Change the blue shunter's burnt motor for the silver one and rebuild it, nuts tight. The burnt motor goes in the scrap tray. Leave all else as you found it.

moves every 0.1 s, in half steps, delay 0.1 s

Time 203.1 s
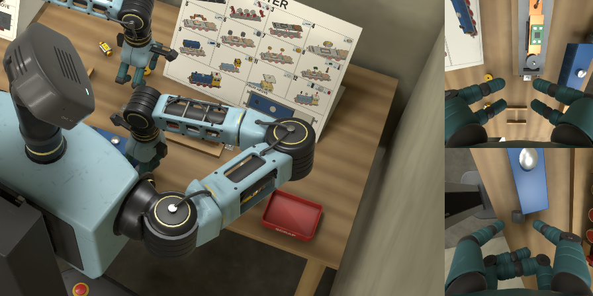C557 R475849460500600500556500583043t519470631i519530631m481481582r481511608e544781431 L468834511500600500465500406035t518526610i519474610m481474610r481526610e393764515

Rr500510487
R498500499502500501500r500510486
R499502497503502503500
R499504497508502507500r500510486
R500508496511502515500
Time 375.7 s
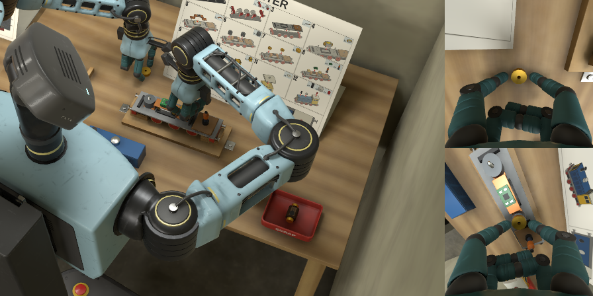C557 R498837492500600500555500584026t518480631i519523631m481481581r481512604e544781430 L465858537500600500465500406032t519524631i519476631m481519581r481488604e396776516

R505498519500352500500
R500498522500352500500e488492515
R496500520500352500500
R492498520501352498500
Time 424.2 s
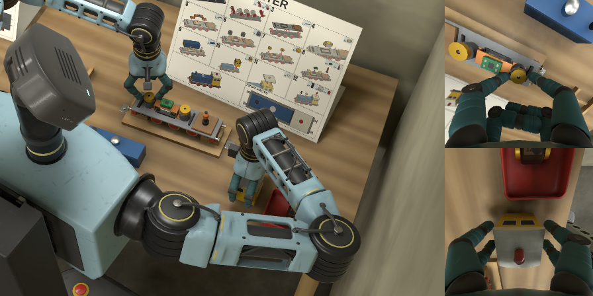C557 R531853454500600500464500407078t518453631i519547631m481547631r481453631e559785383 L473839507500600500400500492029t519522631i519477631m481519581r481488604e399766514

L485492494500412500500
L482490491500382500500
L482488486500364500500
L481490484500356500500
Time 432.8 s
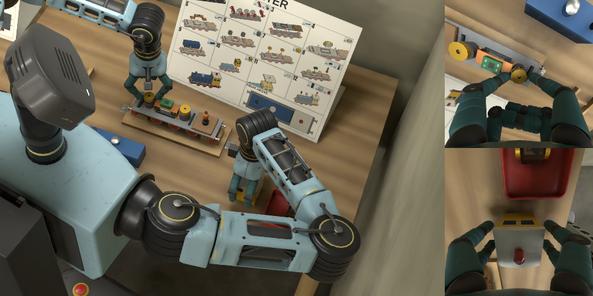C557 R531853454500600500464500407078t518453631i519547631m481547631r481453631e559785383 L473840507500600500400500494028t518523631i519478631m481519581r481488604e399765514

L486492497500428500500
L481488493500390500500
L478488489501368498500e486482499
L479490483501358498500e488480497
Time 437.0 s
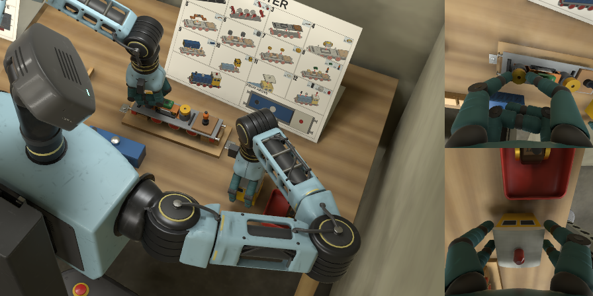C557 R531853454500600500464500407078t518453631i519547631m481547631r481453631e559785383 L472839498500600500592500461018t519518631i519483633m481519581r481488604e401757512

L482498514500650500500e476512508
L485498518500650500500
L488498521500652500500
L493500523500652500500
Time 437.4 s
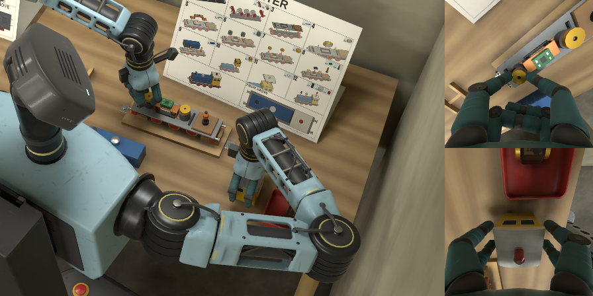C557 R531852454500600500464500407078t518453631i519547631m481547631r481453631e559785383 L469839501500600500532500405018t519518631i519483633m481519581r481488604e398760513

L498498523500652500500
L503498520501652498500e501514503
L507498520501650498500e504512501
L512498518501650498500e508512501
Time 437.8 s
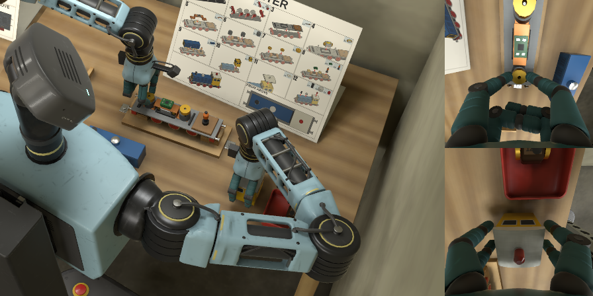C557 R531853454500600500464500407078t518453631i519547631m481547631r481453631e559785383 L470839505500600500450500413018t519518631i519483633m481519581r481488604e397762514

L516498515500650500500e514516501
L517498511500640500500e517512500
L515498506500622500500
L510498502500584500500
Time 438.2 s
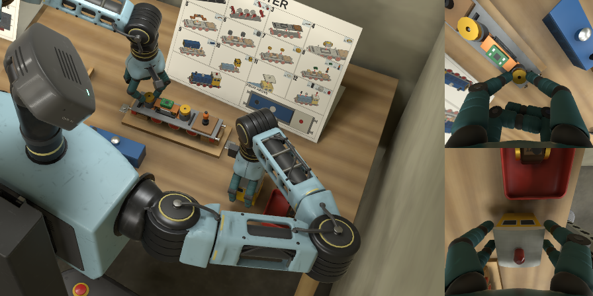C557 R531852454500600500464500407078t518453631i519547631m481547631r481453631e559785383 L472839507500600500406500466018t519518631i519484633m481519581r481488604e398764514

L504498501500546500500
L500498500
hold
hold
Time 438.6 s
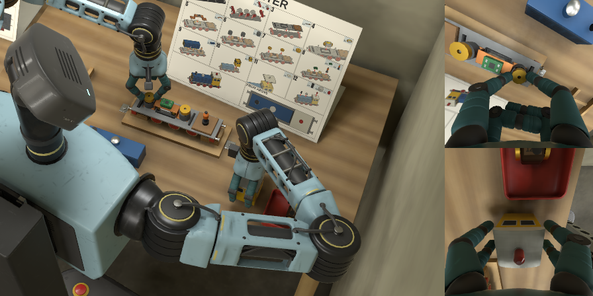C557 R531853454500600500464500407078t518453631i519547631m481547631r481453631e559785383 L473839507500600500400500494018t519518631i519483633m481519581r481488604e400765514

hold
Lt500508500i500493500
Lt500512500i500489500
Lt500514499i500489499
Lt500505500
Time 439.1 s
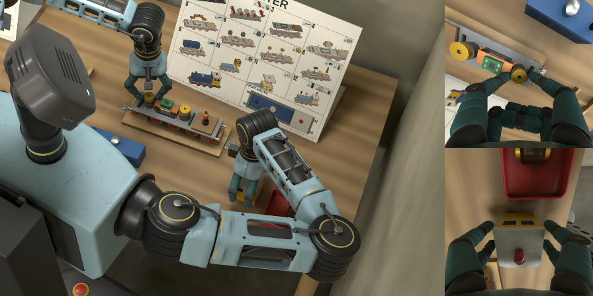C557 R531853454500600500464500407078t518453631i519547631m481547631r481453631e559785383 L473839507500600500400500494036t519528631i519476632m481519581r481488604e399765514

Lt500496500i500499499
Lt500493501i500502500
Lt500494500i500505500
Li500506501
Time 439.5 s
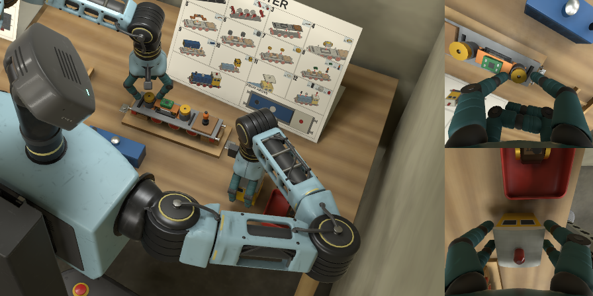C557 R531853454500600500464500407078t518453631i519547631m481547631r481453631e559785383 L473839507500600500400500494031t519524631i519477632m481519581r481488604e400765514

Li500502501
Lt499500500i500499500
Li500498499
Li500498499
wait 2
L493496497501468498500
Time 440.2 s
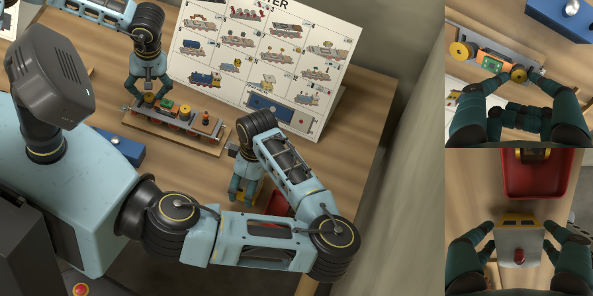C557 R531853454500600500464500407078t518453631i519547631m481547631r481453631e559785383 L473839507500600500400500494029t518523631i519478631m481519581r481488604e400765514

L486494497501432498500
L481490493501398498500
L480490490500376500500e490484498
L480490486500366500500e488480497
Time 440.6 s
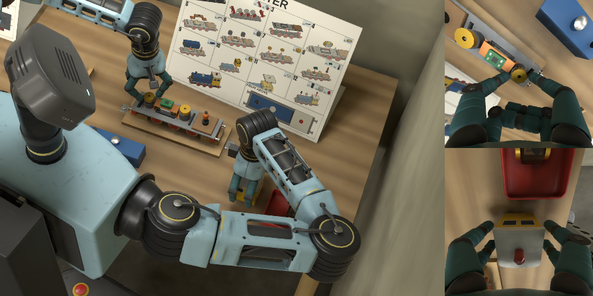C557 R531853454500600500464500407078t518453631i519547631m481547631r481453631e559785383 L472838506501600500410501457029t518523631i519477631m481519581r481488604e397763514

L482492485500360500500e493480497
L486496480500358500500e497484497
L489496479498358499500e501486496
L494498476498358499500e506486496
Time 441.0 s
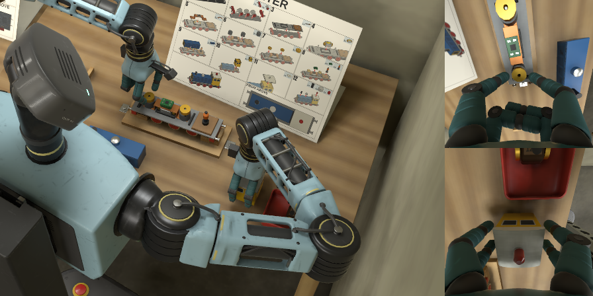C557 R531853454500600500464500407078t518453631i519547631m481547631r481453631e559785383 L469837504500600501457501410029t518523631i519477631m481519581r481488604e396761514

L498496478500358500500e509484495
L502498477500358500500e513484494
L508498480500356500500e517484494
L512496481500358500500e523482492
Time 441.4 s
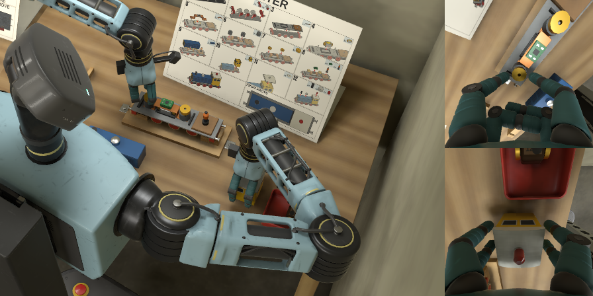C557 R531853454500600500464500407078t518453631i519547631m481547631r481453631e559785383 L469837500500600500543500410029t518523631i519477631m481519581r481488604e398758513

L515498484500358500500
L518500488501358498500
L519502490501358498500
L517504494501368498500
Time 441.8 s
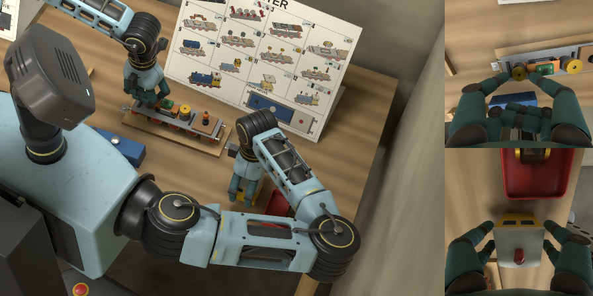C557 R531853454500600500464500407078t518453631i519547631m481547631r481453631e559785383 L472837498500600500595500468029t518523631i519477631m481519581r481488604e402755511

L515506500498384499500
L511510500498422499500e517494494
L504514500500458500500e512498496
hold
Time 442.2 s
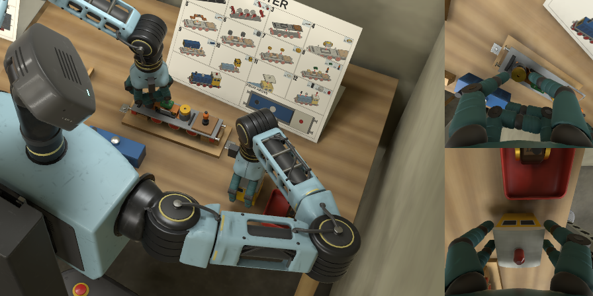C557 R531853454500600500464500407078t518453631i519547631m481547631r481453631e559785383 L475838498500600500597500524029t518523631i519477631m481519581r481488604e405755511

hold
L498502499501498498500
hold
hold
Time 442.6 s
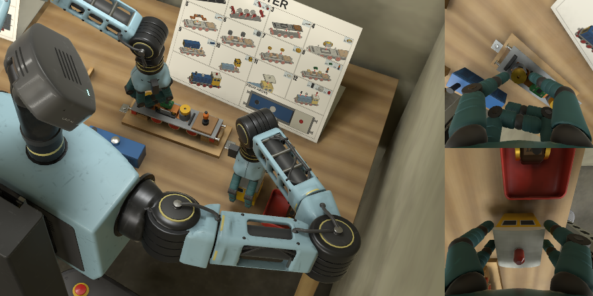C557 R531853454500600500464500407078t518453631i519547631m481547631r481453631e559786383 L475840498500600500595500531029t518523631i519477631m481519581r481488604e406754510

hold
Lt500494501i500509500
Lt500494501
Lt500495500
Lt500497499i500510499
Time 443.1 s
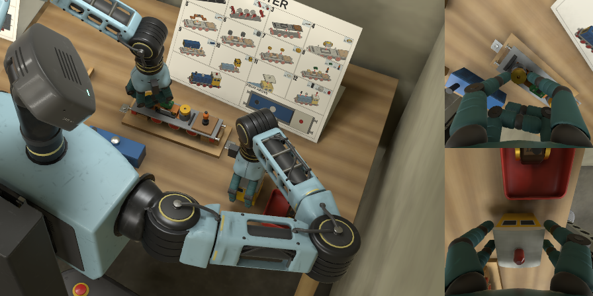C557 R531852454500600500464500407078t518453631i519547631m481547631r481453631e559786383 L475840498501600501595499531022t518519632i519481632m481519581r481488604e405754510

Lt500495498i500514497
Lt500493497i500517495
Lt501491496i500519493
Lt501490496
Lt501488496
hold
L497498501
hold
L497498501500500500500
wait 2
L496500500500518500500
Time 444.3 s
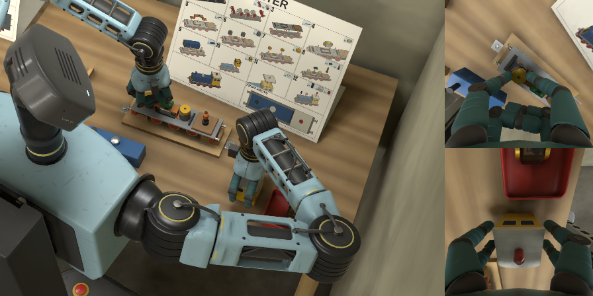C557 R531853454500600500464500407078t518453631i519547631m481547631r481453631e559786383 L475840498500600500595500531019t519518631i519483633m481519581r481488604e405755510

L492500499500538500500
L489498500500556500500
L487498499501568498500
L487498501500574500500
